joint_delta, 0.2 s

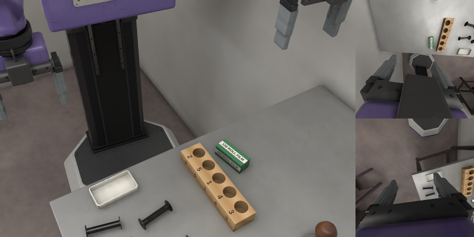R joints 151 51 39 118 -31 -92 74, 430 -235 1005, 0 0 -100, -1 100 0, 94. L joints 156 9 11 81 14 -91 37, 543 237 1102, 0 0 -100, 0 -100 0, 94. Torso joints 696. Camera 960 -190 1457, -63 28 -72, 39 92 2

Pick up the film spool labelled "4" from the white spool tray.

R444482526470477517414460 L499500500499500499500500
